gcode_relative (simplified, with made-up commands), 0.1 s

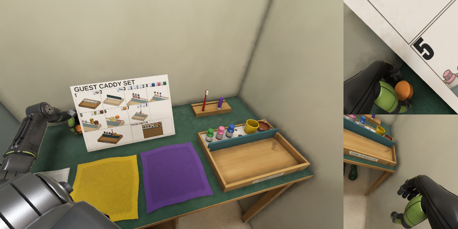R 385 -380 196, -1 -3 -100, 97 24 -1, 42, tips 15 18 124, 21 75 125, 4 75 125, -12 76 122, -28 78 109. L 324 728 30, 2 -4 -100, -86 -51 0, 56, tips 15 -12 125, 21 -84 126, 4 -84 125, -13 -85 122, -27 -83 111. Base. Head 30 42. Camera 93 43 609, 64 37 -67, 50 -87 0

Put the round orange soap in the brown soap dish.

T1 G91 G1 X0.0 Y0.0 Z0.0 A0.0 B0.0 C0.0 S42.3
T2 G91 G1 X0.1 Y-0.1 Z-0.6 A0.0 B0.0 C0.0 S59.8
